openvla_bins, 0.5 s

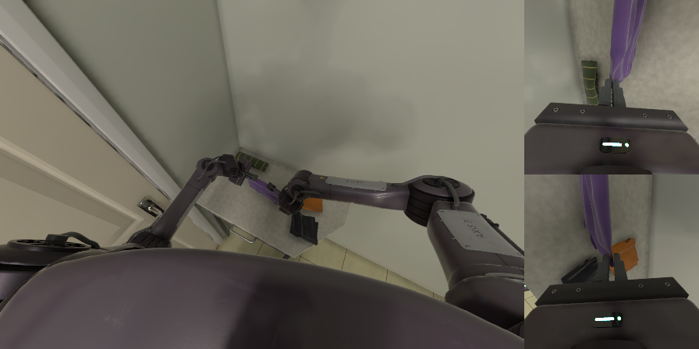R 128 106 762, 17 10 98, 48 -88 1, 8. L -62 4 828, 30 17 94, -48 87 -1, 2. Base. Head 9 57. Camera 1631, 0 -54 -84

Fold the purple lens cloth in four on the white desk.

129 142 138 143 140 124 11 130 140 140 144 139 125 0 128 128 128 128 128
